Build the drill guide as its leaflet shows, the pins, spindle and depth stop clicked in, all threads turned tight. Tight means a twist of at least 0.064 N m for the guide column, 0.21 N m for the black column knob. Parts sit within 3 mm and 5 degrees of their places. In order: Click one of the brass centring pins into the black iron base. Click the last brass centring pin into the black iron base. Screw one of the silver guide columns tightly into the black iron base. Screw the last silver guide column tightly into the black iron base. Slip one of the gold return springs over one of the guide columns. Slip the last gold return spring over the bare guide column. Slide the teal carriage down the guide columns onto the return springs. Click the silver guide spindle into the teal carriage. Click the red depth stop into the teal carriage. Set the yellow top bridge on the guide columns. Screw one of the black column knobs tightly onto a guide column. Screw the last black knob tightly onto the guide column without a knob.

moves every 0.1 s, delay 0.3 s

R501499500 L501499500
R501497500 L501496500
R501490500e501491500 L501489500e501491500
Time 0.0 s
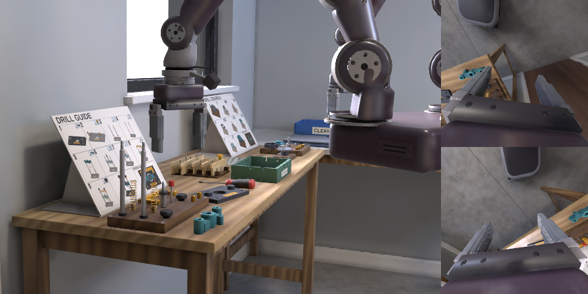C510 R587551620500600499424500435094e621438595 L482556530501600500424501435094e528447524

R502482500e501483500 L502482500e500482500
R502478499e500478500 L502478499e499478500
R502480499e498479501 L502480499e499480500
R501486500e498485502 L501486500e499486500
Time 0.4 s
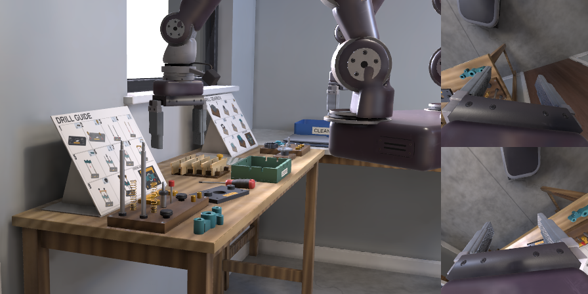C510 R587547620500600499424500435094e622434595 L481552531501600500424501435094e529444524

hold
hold
hold
hold
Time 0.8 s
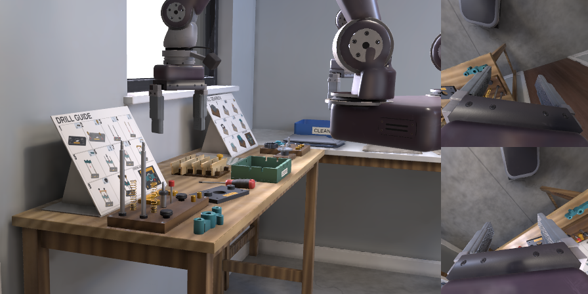C510 R587541620500600499424500435094e621428596 L482547530501600500424501435094e528438524

hold
B503499506
B509497517
B517495532
B524494546
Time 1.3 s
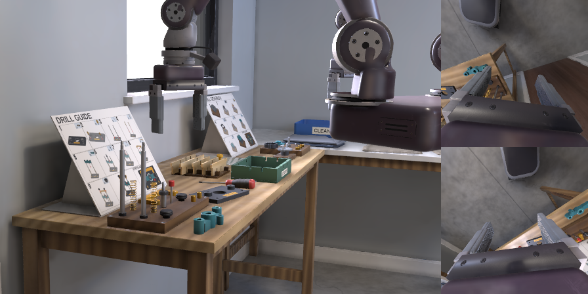C510 R587541620500600499424500435094e621428596 L482547530501600500424501435094e528438524

B530493557
B534492566
B538491572
B539491575
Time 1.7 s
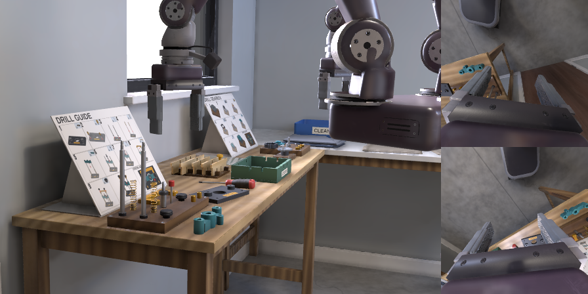C510 R575541623500600499432500427094e609428605 L480546523500600501431501427094e526438522

B539491574
B537492570
B534492565
B528493555
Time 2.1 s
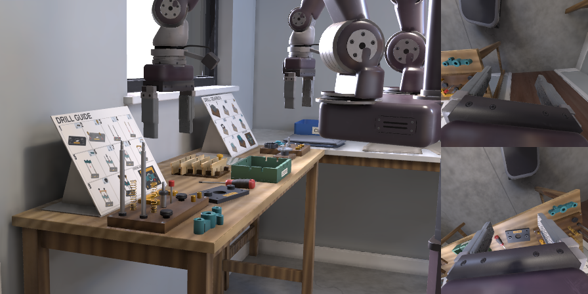C510 R549541628500600499449500414094e587428616 L478547510500600501448501415094e524438517

B522494543
L503498499 B515496529
B507498515
hold
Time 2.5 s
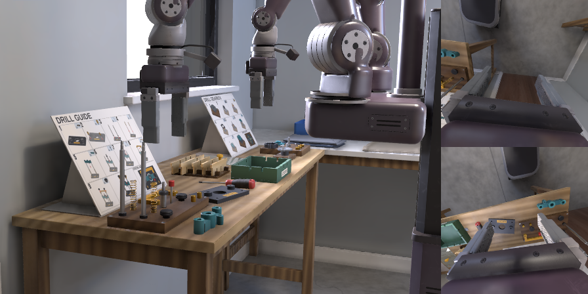C510 R527541626501600499465500406094e568428622 L478547497500600501464501407094e523438514

hold
hold
R500500501
hold
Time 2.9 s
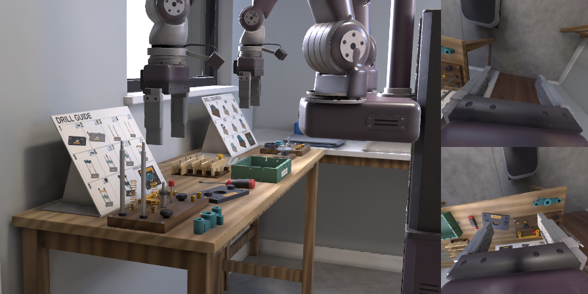C510 R523541625501600499469500405094e566428622 L479546494500600501468501405094e523438513

hold
hold
hold
R503499507500503500500 L501498504500501500500
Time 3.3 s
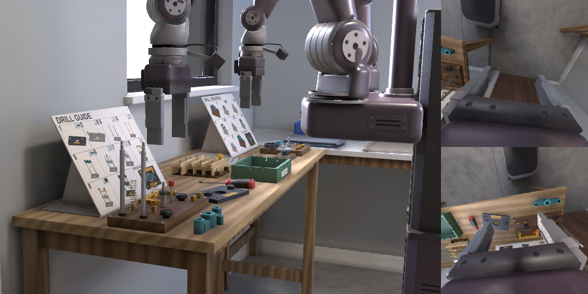C510 R523541625501600499469500405094e565428622 L479547494500600501468501405094e522438513

R505499515500506500500 L498497509500503500500
R507500526500511500500 L495496516500505500500
R510500535500515500500 L494495522500507500500
R513500541500517500500 L494494526500508500500
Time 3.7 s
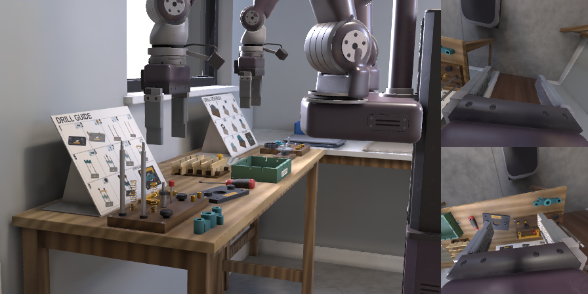C510 R524541627501600499466500406094e566428623 L479546495501600501467501406094e522438514

R516499541501518500500 L494493526500509500500
R519499540501518500500 L495493526500509501500
R521499539501519500500 L495494526500509501500
R524499538501519500500 L496494526501509500500
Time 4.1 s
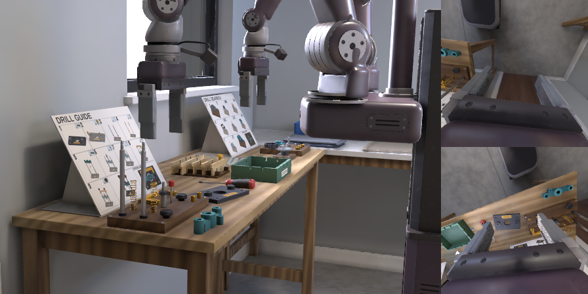C510 R527541641500600498447499416094e567428629 L475545504501600500457501410094e522437519

R526499536501518500500 L497494526501508500500
R529499534501518499500 L498494527501508500500
R531499532501518499500 L499494527500509500500
R533499530501518499500 L499494526500509500500
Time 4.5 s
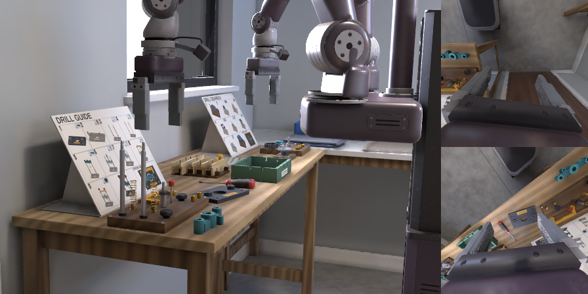C510 R535541658500600498426498433094e571428635 L473542515501600500446501416094e522436524

R535499528501519500500 L500494526501508500500
R537499525501519500500 L501495526501508500500
R538499523501519499500 L502496526500509500500
R540499520501518499500 L503498526500509500500
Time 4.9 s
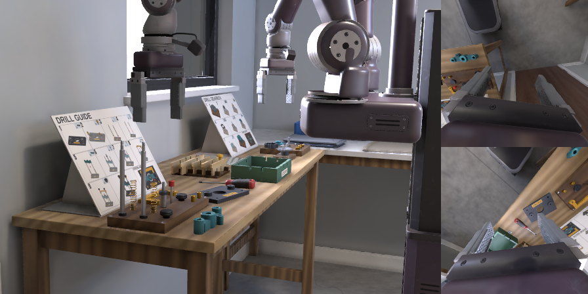C510 R548541671500600498411499455094e576428640 L472540527501600500435500424094e522435529

R541499518501518499500 L503499526501509500500
R542499514501518499500 L504499526501508500500
R543499511501519499500 L505499526501508501500
R544499508500519499500 L506499525501509501500
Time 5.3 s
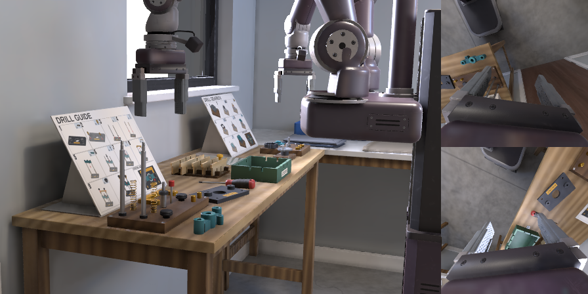C510 R563541681499600499402498481094e582428643 L472539538501600500426501433094e523435534

R544499506500518499500 L507500525501509500500
R544500503500518499500 L508500525500509500500
R544500500500519498500 L508500525500508500500
R544499497500519498500 L509499524501508500500
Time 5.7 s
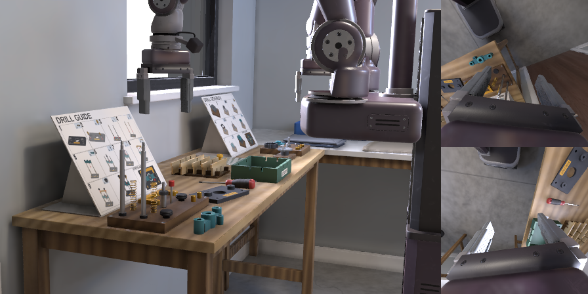C510 R580541686498600499400498508094e588428645 L474539549500600500418500443094e524435539

R544499494500518499500 L510499524501509500500
R543499491501517499500 L510499523501509500500
R540499489500517499500 L510500521500508499500
R530499490500513499500 L508500516500506499500
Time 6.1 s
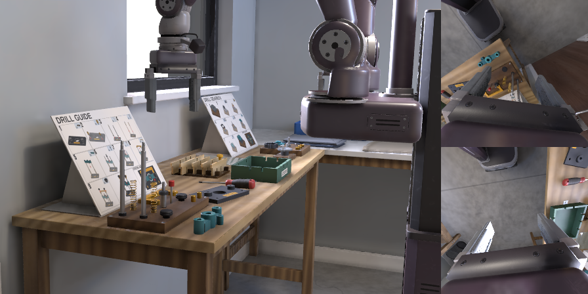C510 R598541687498600499406499535094e595428645 L477539561500600500412500453094e526435543

R520499493500509499500 L505499510501504500500
R510499496 L502499505
hold
hold
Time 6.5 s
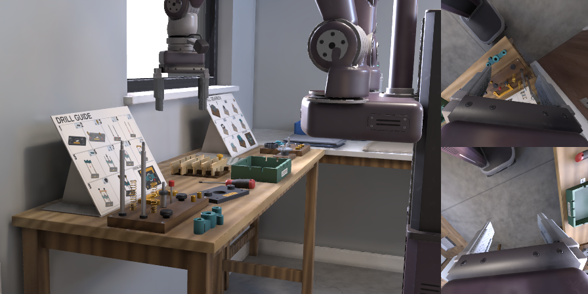C510 R613541684498600500416498554094e600429643 L481539569501600500407501463094e527435546

hold
hold
hold
L500499498
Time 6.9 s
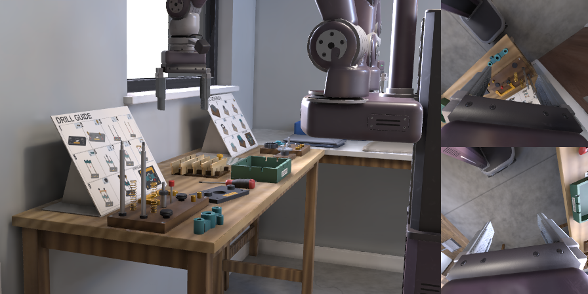C510 R614541683499600500417499556094e600429643 L481539570501600500407501464094e527435547

R500499498
hold
hold
hold
L500500499499501500500
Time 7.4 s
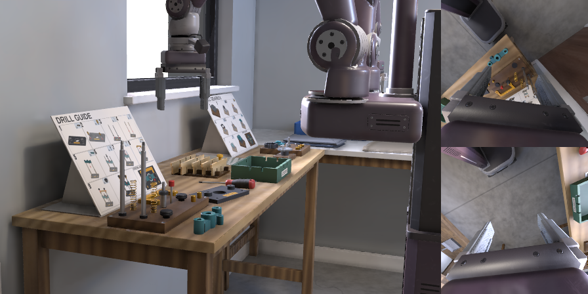C510 R614541683499600500417499556094e600428643 L481539570501600500407501464094e527435546

L499501499498505501500
L497503500495511504500
L495505502492519506500
L493506505489528508500
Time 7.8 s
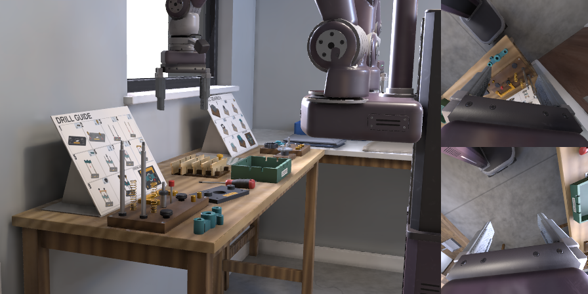C510 R614541683499600500417499556094e600428643 L481539570500600499406500467094e527435547

L489506511487536511500
L486505520485543513500
L486503532485548514500
L489501544485553515500
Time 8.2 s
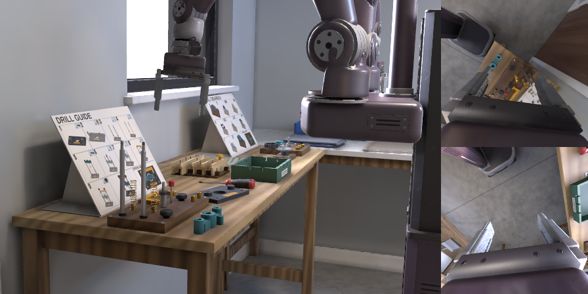C510 R614541683499600500417499556094e600428643 L478542572486598486401487506094e527437552

L495501554486555515500
R501499499 L504501563487556514500
L514501568487556514500
L524502567489553512500
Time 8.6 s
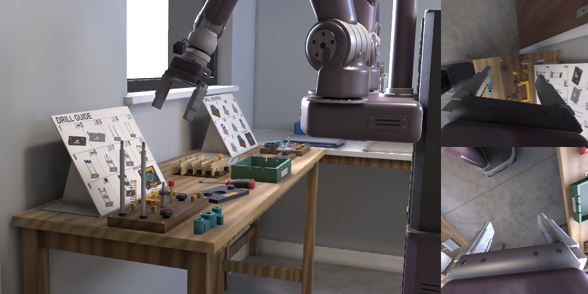C510 R614541683499600500417499556094e600428643 L473543589455589488437479575094e530440562

L531504561491548510500
L534504552492542509500
L532504540494534507500
L526503529496525505500
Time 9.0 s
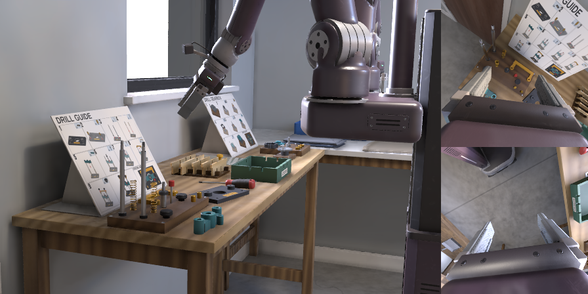C510 R614541683499600500417499556094e600428643 L481545617441580514511490599094e537445571

L517502516498515503500
L507501506499507501500
L501500501
hold
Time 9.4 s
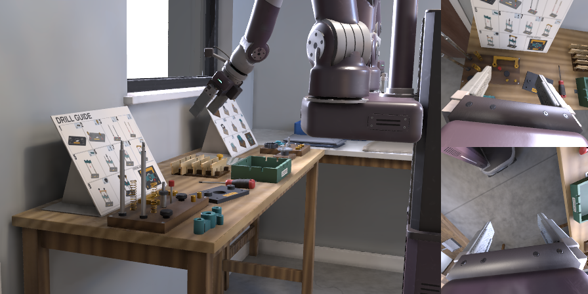C510 R614541683499600500417499556094e600428643 L492546631443576530547500588094e542447574

hold
hold
hold
L499507500
L498518503
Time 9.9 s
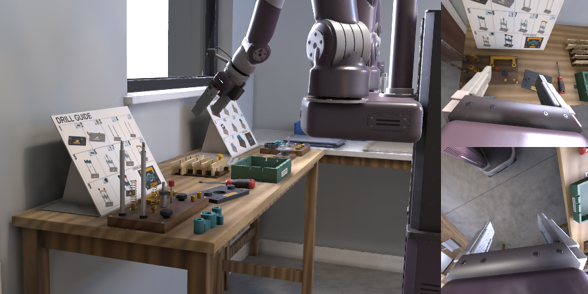C510 R614541683499600500417499556094e600428643 L492546631444577531549501587094e541447574

L496533506
L494545509501500500460
L493554511501501500460
L494557512501501500460
L494557511501501500470
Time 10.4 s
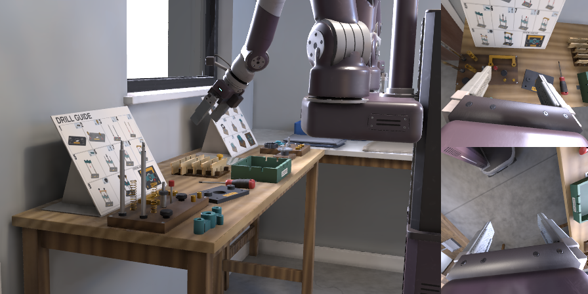C510 R614541683499600500417499556094e600428643 L491557633444577531549501587089e539458580

L495554510
L496544507
L498534505
L499521502
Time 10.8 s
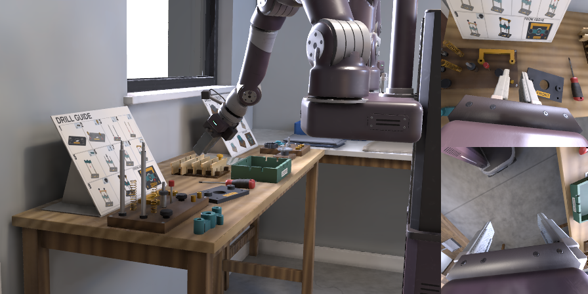C510 R614541683499600500417499556094e600428643 L488581639444577531549500587024e534479588

L500510500
L500503499
hold
hold
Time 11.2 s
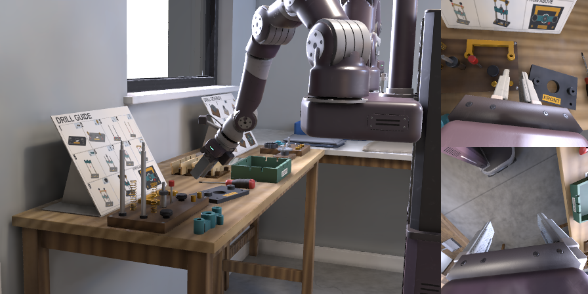C510 R614541683499600500417499556094e600428643 L487593641444576532549500587024e533489591

hold
L500503499
L500508499
L500516498
L500521498e498518506
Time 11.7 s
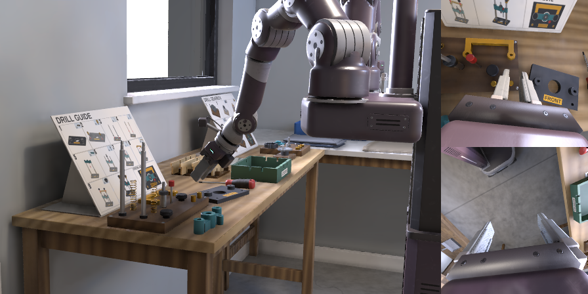C510 R614541683499600500417499556094e600428643 L487594641444576532550500587024e533490591

L500521498
L501518499
L501511499
L501506499500500500500
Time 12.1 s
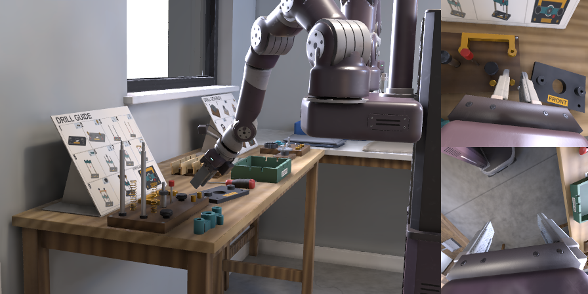C510 R614541683499600500417499556094e600428643 L487602640444576532549500587024e532497592

hold
L500500499
hold
L500499499500500500476
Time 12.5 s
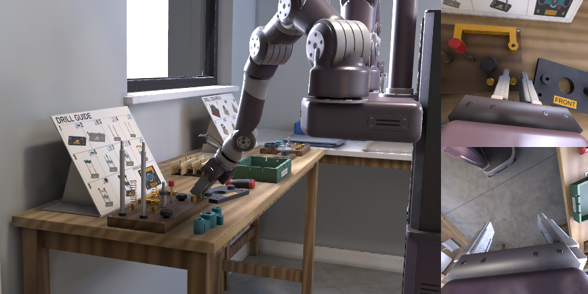C510 R614541683499600500417499556094e600428643 L487606640444577532549500587024e532500593

hold
hold
hold
L500498499
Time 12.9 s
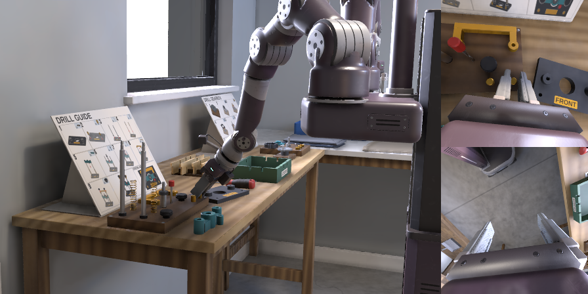C510 R614541683499600500417499556094e600428643 L487606640444577532549500587013e532500593

L500496499
L500491499
L501485499
L500482499
L500484499
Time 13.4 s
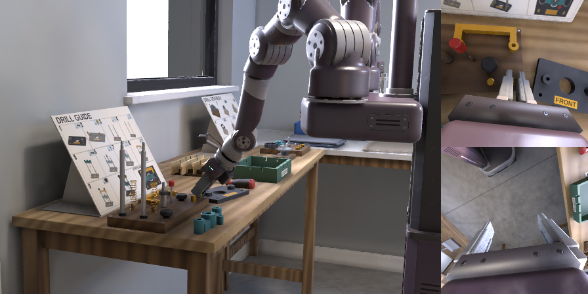C510 R614541683499600500417499556094e600428643 L487605640444577531549501587013e532499593

L500489499
hold
L500498499
hold
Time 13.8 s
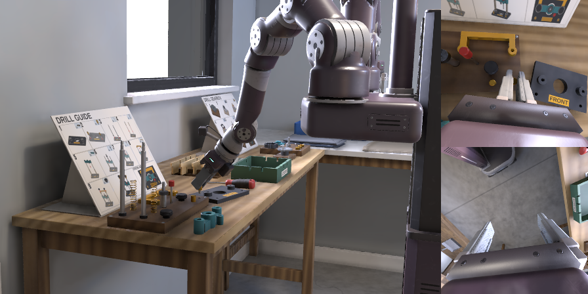C510 R614541683499600500417499556094e600428643 L487599640444577532549500587013e532493592

hold
L507499507500502500500
L515499516500505500500
L527500530500508500500
L537501541500511500500
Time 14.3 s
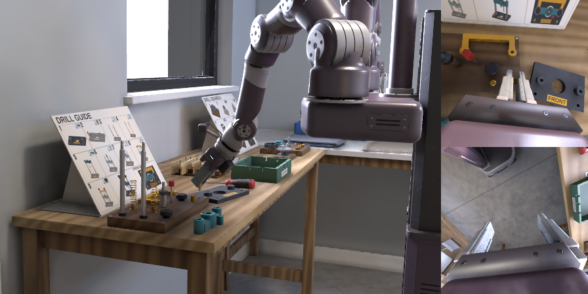C510 R614541683499600500417499556094e600428643 L488598641444577532550500586013e533493592

L543500548501513500500
L546501549501514499500
L545501549501513499500
L542502546500512500500
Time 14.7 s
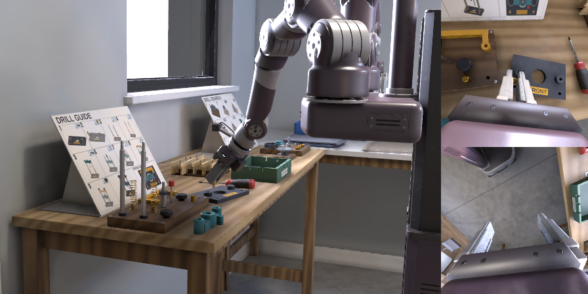C510 R614541683499600500417499556094e600428643 L502599658449577540562501578013e541496599

L533505536500509500500
L523508524501506500500
L512508512
L503506503501502500500
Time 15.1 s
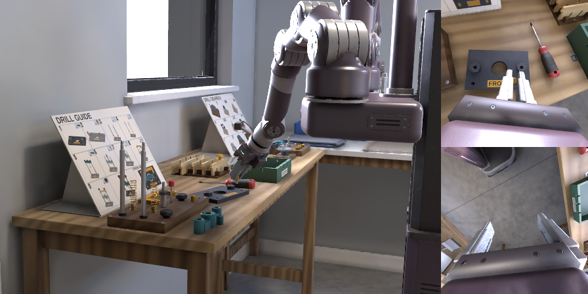C510 R614541683499600500417499556094e600428643 L518601677457577547574501567013e549502606

L500503499
hold
hold
L498500498
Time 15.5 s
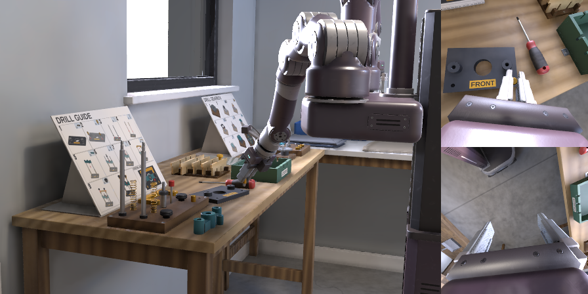C510 R614541683499600500417499556094e600428643 L521603681458576549576500565013e551507607

L497502498
L496504498
L496505497
L497504497
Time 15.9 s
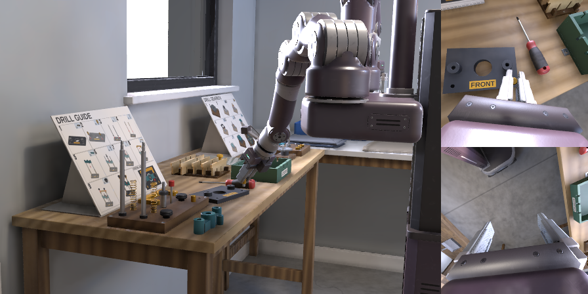C510 R614541683499600500417499556094e600428643 L521604681458576549576500564013e550507607

L499502499
L500500499
hold
hold
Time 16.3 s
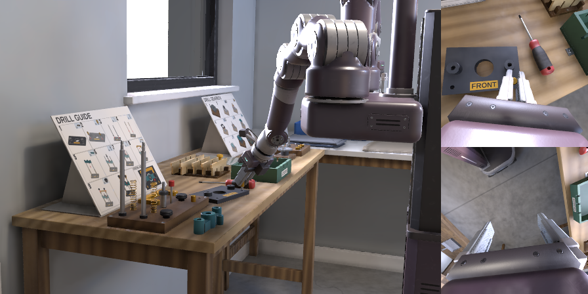C510 R614541683499600500417499556094e600428643 L520606680458576549576500565013e550509607

hold
L500500499
L500501499
L500503499
L500504499
L500504499
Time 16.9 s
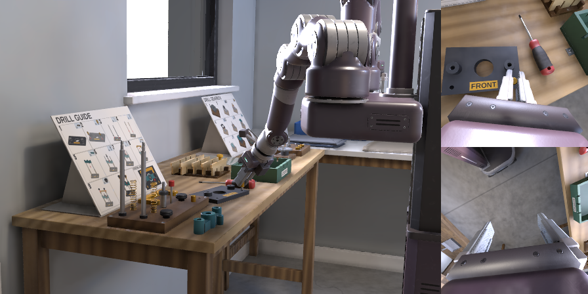C510 R614541683499600500417499556094e600428643 L520606680458576549576500565013e550510607

L499505498
L499505498
L499505499
hold
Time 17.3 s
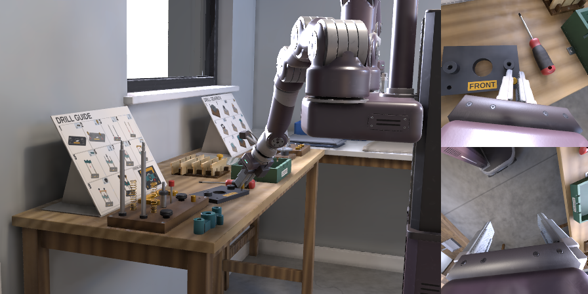C510 R614541683499600500417499556094e600428643 L520608680458576549576500565013e550511606

hold
L499505499
L499506499
L499508499
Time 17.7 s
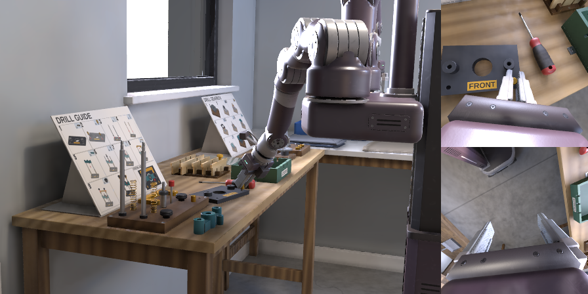C510 R615541683499600500417499556094e600428643 L520608680458576549576500565013e550512607

L499510499
L499511500
L499512500
L498512500
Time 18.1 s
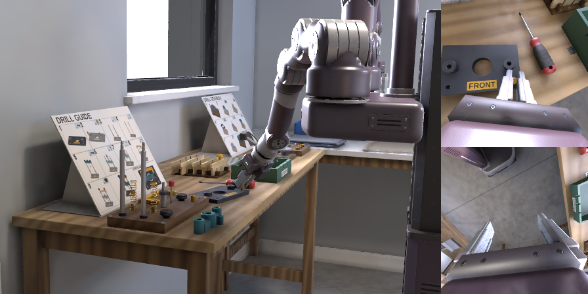C510 R615541683499600500417499556094e600428643 L520608680458576549576500565013e550513607

L499510500
hold
hold
hold
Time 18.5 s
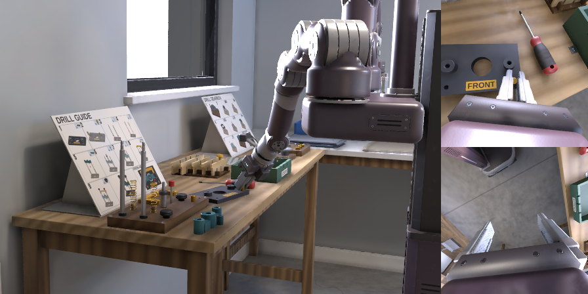C510 R615541682499600500417499555094e600429643 L520609680458576549576500565013e550514607

L499509500
L499507499
L499504499
L500501499
L500499498
L500497498500500499500
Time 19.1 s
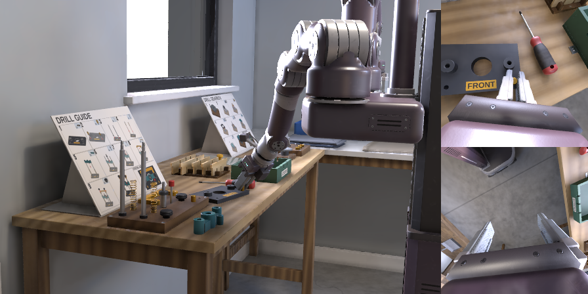C510 R615541683499600500417499556094e600429643 L520609680458576549576500565013e550513606

hold
hold
L501497498500500500515
hold
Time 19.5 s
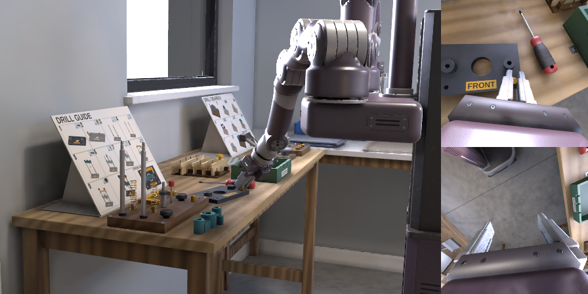C510 R614541683499600500417499556094e600428643 L520609680459577549576500565013e550512606

hold
L500500498
L500499499
L499494498
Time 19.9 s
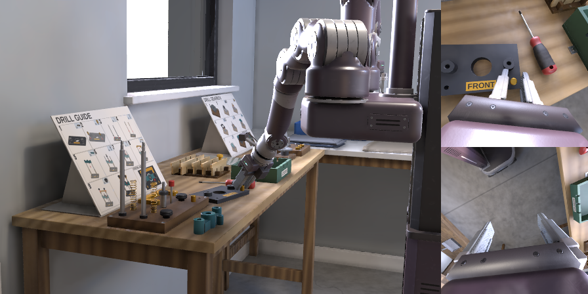C510 R614541683499600500417499556094e600428643 L520609680459577549576500565028e550512606

L498487496500499500500
L492481488500496500500
L485478478500494500500
Re501501501 L474479466500490500500e489468494
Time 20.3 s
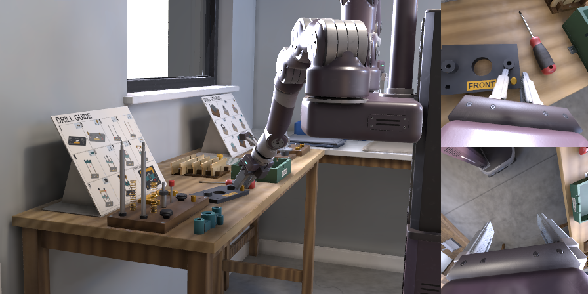C510 R614541683499600500417499556094e600428643 L520607680459577549576500565028e549509606

L466484455500486500496
L462487449499483499500
L461488447499482499500
L461489447499482500500
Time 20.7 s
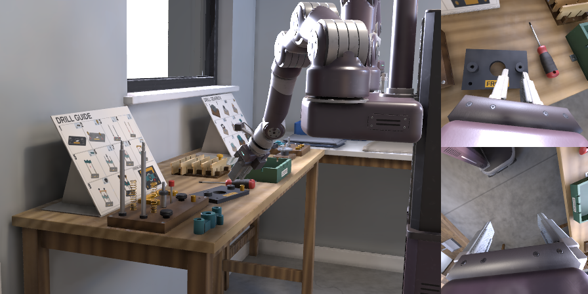C510 R614541683499600500417499556094e600428643 L512599670453577544568500573028e545497603

R500499499 L461489447499481500500
L462490448499481500500
L465492452500482500500
L474498463500486500500
